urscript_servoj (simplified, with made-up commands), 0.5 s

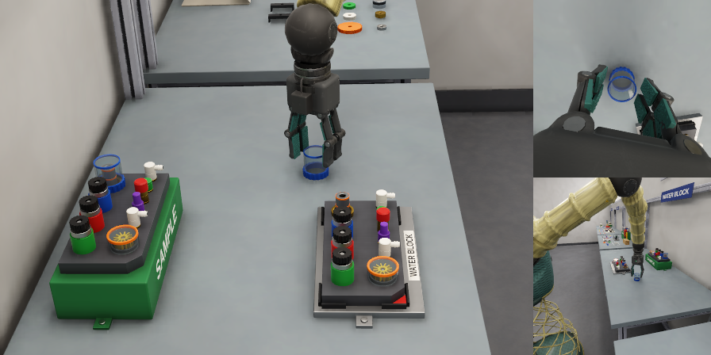R joints 133 38 22 109 -62 -48 6, 703 -314 911, 0 1 -100, -55 84 1, 57. Torso joints 640. Camera 1275 919 1684, -31 -80 -52, -92 39 -5
servoj([2.3245, 0.6584, 0.3867, 1.9020, -1.0818, -0.8381, 0.1113])
rq_move(125)
set_torso([0.640])

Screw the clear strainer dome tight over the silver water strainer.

servoj([2.3171, 0.6588, 0.3891, 1.8977, -1.0830, -0.8370, 0.0963])
rq_move(171)
